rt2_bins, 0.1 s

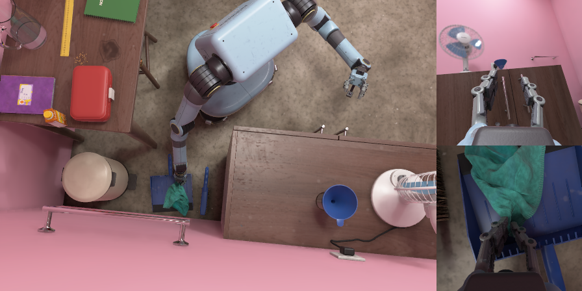R 303 -604 20, 23 -31 -92, -75 -66 3, 4. L 533 217 716, 25 -76 60, -87 -45 -20, 48. Camera 497 -477 2055, -11 9 -99, 64 77 0

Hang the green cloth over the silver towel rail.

0 129 127 132 128 128 128 255 128 128 128 128 128 128 138
